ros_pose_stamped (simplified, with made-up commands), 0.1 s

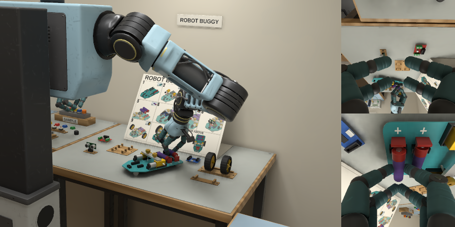R 454 -155 57, 20 39 -90, -90 44 0, 11, tips 18 -12 130, 19 15 131, -19 5 127, -19 -5 127. L 439 258 131, 0 -41 -91, 100 0 0, 16, tips 19 16 109, 19 -16 109, -19 -16 109, -19 16 109. Base. Camera -739 -737 534, 87 42 -25, 45 -89 4
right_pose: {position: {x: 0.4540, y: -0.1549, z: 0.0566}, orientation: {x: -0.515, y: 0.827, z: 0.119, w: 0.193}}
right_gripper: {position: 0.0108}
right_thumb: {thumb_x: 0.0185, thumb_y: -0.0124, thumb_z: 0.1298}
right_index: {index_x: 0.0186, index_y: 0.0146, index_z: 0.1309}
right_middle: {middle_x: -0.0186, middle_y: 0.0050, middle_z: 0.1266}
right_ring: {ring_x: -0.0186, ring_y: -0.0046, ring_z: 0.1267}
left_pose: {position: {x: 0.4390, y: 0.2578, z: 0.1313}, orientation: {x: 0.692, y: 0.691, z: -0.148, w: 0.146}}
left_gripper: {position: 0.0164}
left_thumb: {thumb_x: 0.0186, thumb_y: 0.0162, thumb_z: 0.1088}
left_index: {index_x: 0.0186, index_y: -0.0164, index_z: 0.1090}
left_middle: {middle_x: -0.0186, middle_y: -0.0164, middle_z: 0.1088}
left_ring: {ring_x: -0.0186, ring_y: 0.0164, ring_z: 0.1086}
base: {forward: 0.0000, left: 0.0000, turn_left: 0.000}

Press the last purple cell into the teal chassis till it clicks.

right_pose: {position: {x: 0.4542, y: -0.1554, z: 0.0491}, orientation: {x: -0.514, y: 0.827, z: 0.118, w: 0.194}}
right_gripper: {position: 0.0005}
right_thumb: {thumb_x: 0.0185, thumb_y: 0.0129, thumb_z: 0.1165}
right_index: {index_x: 0.0186, index_y: -0.0260, index_z: 0.1020}
right_middle: {middle_x: -0.0186, middle_y: -0.0224, middle_z: 0.1061}
right_ring: {ring_x: -0.0186, ring_y: 0.0232, ring_z: 0.1059}
left_pose: {position: {x: 0.4388, y: 0.2579, z: 0.1313}, orientation: {x: 0.692, y: 0.691, z: -0.148, w: 0.146}}
left_gripper: {position: 0.0166}
left_thumb: {thumb_x: 0.0186, thumb_y: 0.0170, thumb_z: 0.1090}
left_index: {index_x: 0.0186, index_y: -0.0169, index_z: 0.1088}
left_middle: {middle_x: -0.0186, middle_y: -0.0170, middle_z: 0.1087}
left_ring: {ring_x: -0.0186, ring_y: 0.0172, ring_z: 0.1083}
base: {forward: -0.0002, left: -0.0001, turn_left: 0.000}
